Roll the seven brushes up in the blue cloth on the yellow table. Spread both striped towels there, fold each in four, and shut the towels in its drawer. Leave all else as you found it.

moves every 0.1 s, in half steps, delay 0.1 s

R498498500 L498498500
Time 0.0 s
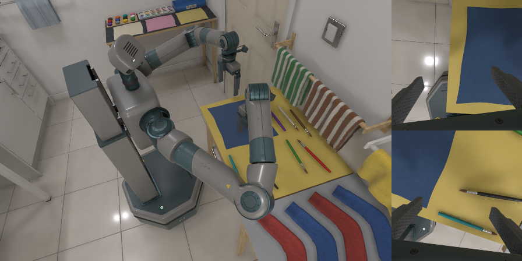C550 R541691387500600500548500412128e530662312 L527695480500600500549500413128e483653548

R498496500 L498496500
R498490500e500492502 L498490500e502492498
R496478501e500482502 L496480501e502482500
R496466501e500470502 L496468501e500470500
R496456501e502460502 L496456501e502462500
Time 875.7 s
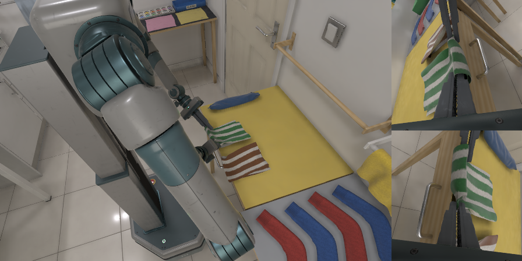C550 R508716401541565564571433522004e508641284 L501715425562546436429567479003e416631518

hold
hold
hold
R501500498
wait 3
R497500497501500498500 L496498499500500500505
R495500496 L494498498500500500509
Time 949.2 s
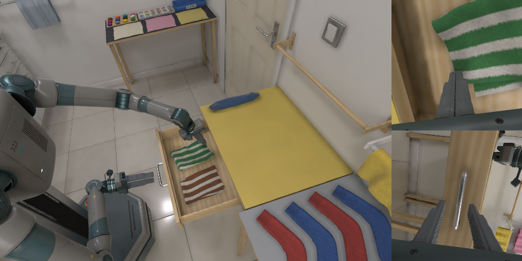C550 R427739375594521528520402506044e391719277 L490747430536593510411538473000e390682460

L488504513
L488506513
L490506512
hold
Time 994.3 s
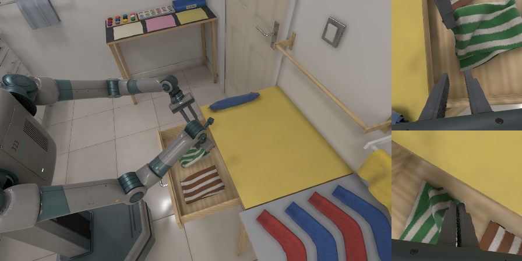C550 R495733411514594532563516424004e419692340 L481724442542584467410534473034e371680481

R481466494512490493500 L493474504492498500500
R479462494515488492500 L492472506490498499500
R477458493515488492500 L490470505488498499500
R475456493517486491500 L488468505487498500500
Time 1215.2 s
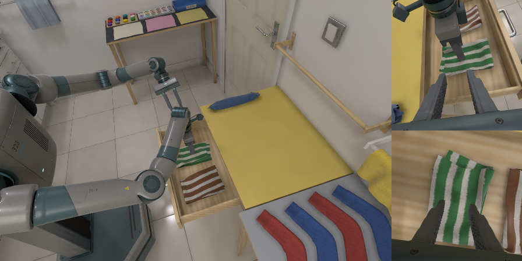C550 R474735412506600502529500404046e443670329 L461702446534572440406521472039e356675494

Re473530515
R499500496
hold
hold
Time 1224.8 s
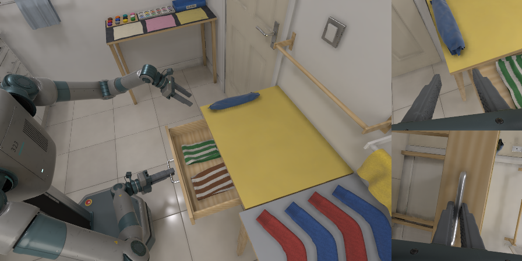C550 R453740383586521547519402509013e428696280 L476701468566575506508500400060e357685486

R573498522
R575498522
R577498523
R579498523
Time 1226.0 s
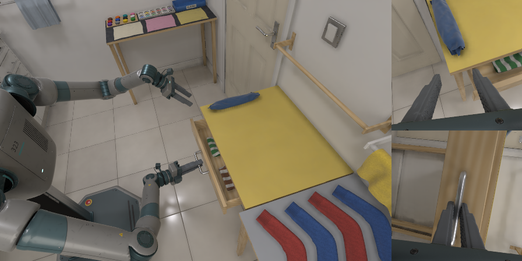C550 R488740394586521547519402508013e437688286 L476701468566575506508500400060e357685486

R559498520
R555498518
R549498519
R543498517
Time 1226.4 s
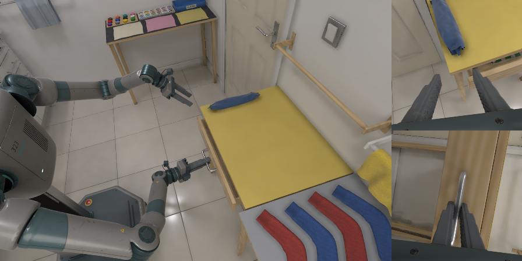C550 R498740397586521547519402508013e438686289 L476701468566575506508500400060e357685486

R537498515
R528498512
R516498509
hold
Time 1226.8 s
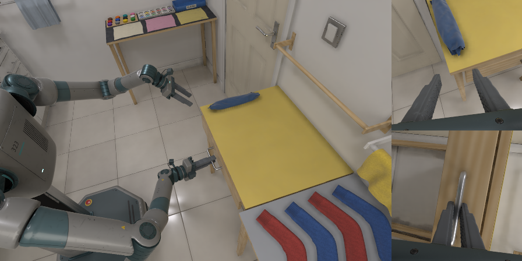C550 R504740398586520547519402508013e439685292 L476701468566575506508500400060e357685486

hold
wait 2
R501498504
R505498506
R507498506
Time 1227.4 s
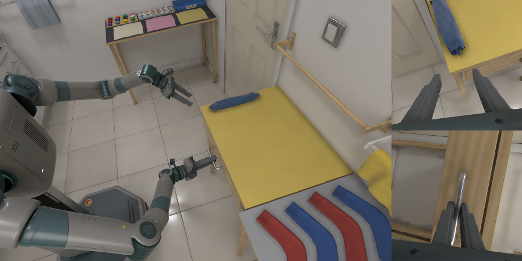C550 R505740399586521547519402508013e439685293 L476701468566575506508500400060e357685486

R508498507
R507498506
R507498506
R506498508
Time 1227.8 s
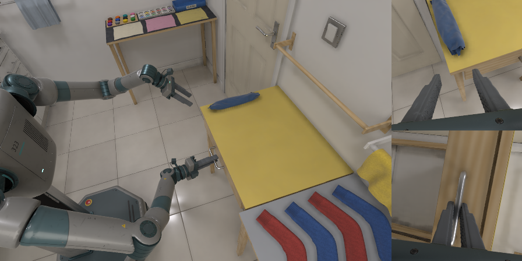C550 R507740399586521547519402508013e439685293 L476701468566575506508500400060e357685486

R506498508
R506498508
R504498507
R504498507
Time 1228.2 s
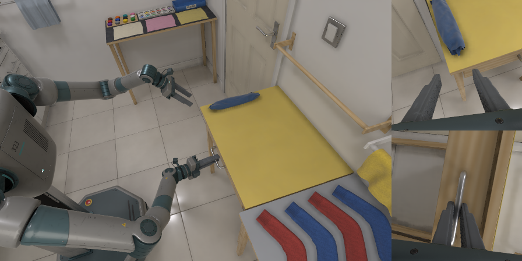C550 R509740400586520547519402508013e440685294 L476701468566575506508500400060e357685486

R502498507
R502498507
R504498507
R506498508
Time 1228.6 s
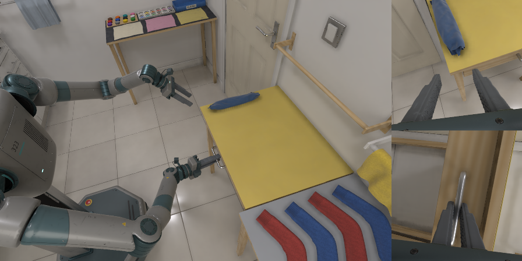C550 R510740400586521547519402508013e440684295 L476700468566575506508500400060e357685486

R510498509
R500498500500500500500
hold
hold
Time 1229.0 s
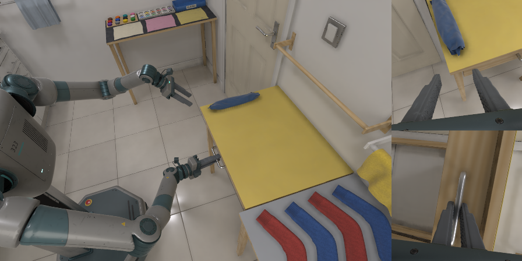C550 R510740400586521547519402508013e440684295 L476700468566575506508500400060e357685486

hold
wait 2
R498498499500500500500
hold
hold
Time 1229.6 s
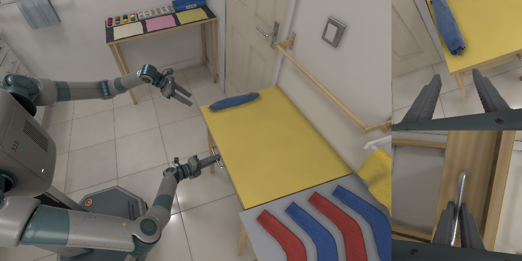C550 R510740400586521547519402508012e440685295 L476701468566575506508500400060e357685486

hold
R498498499500500500500
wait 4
R499498498498500499518 L492494498500500500505
R499498498498500499534 L486490498
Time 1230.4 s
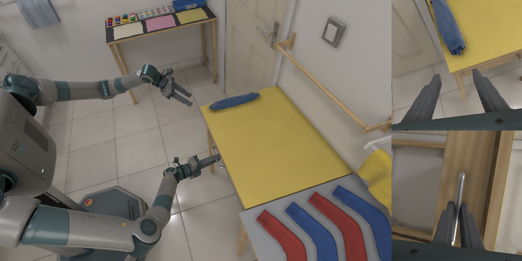C550 R510740400586521547520402506012e439685295 L476701468566575506508500400060e357685486

L480486498
R497496497 L476484497500500500504
R488496492497498497500 L472480496
R477492487 L468478497500500500504
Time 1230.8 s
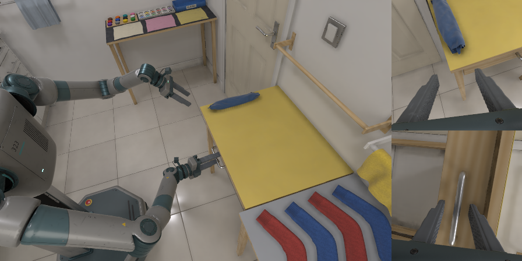C550 R509740400586521547520402507046e440685295 L474699468566575506508500400069e355685487

R463488477496496499500 L463476497
R450484471498496499504 L461476497500500500504
R442478462 L459476496
R434476462500496500513e499494448 L459476496500500500504
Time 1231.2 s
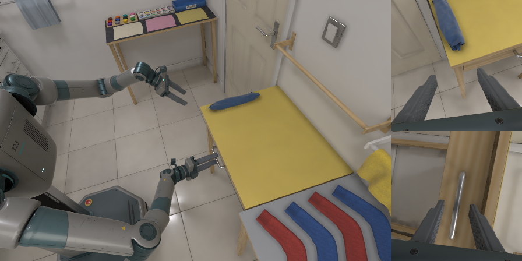C550 R505738397585521548519402509050e439685290 L469696468566575506508500400077e352684489

R433470457499496498500 L459474498
R432466455499494498511 L459474496500500500504
R434462455 L461476497
R436462454500496500510 L461478497500500500503
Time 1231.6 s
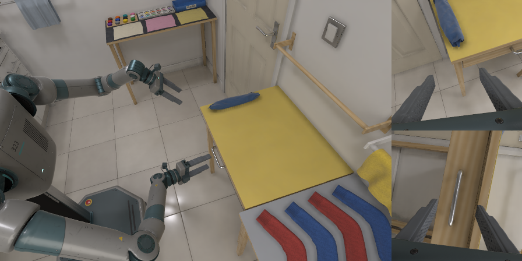C550 R495735391584521550518402511074e439684281 L463692468567574506509500400085e348683491

R440464457500496500500e496488449 L465478498
R442466462501496498506e497488453 L470480497
R451472467501496498500 L474482496
R460476474 L478486498
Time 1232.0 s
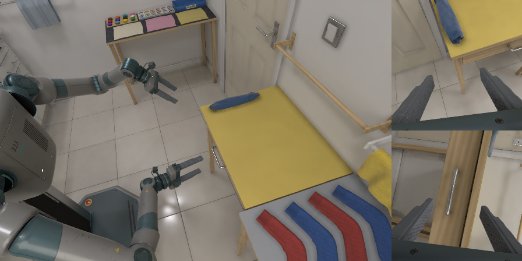C550 R484729384583521552518402511090e438682271 L457689467567574506509500400088e344681494

R472484481 L484490497
L490492499500502500505
hold
L498498499500500500497
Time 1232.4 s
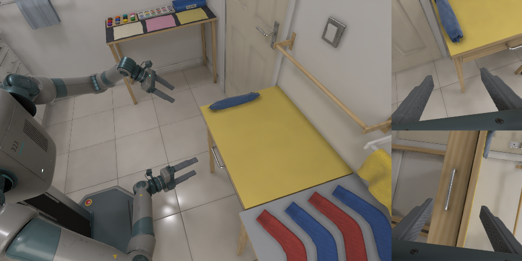C550 R480727381582521553517402512090e438681268 L454688467567574506508500400093e343681494

hold
L499498498
hold
hold
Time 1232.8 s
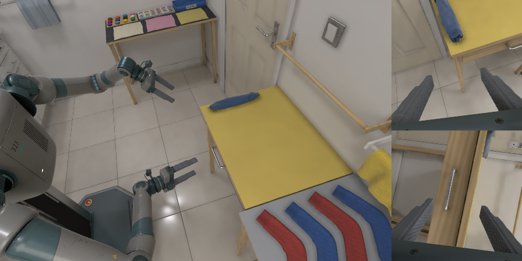C550 R480726381582521553517402511090e438681268 L454688467567574505508500400090e343681494

hold
hold
hold
R500498500 L498496499
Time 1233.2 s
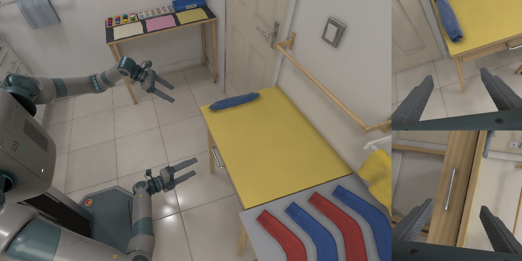C550 R480726381582521553517402511090e438681268 L454688467567574505508500400090e343681494

hold
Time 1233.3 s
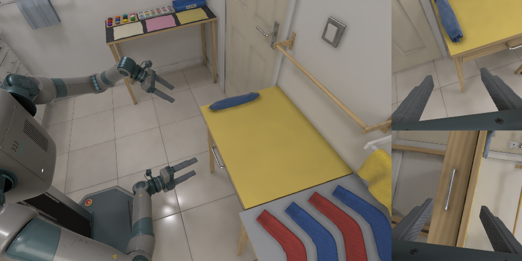C550 R480727381582521553517402511090e438681268 L454688467567574505508500400090e343681494

hold
R498498499
done
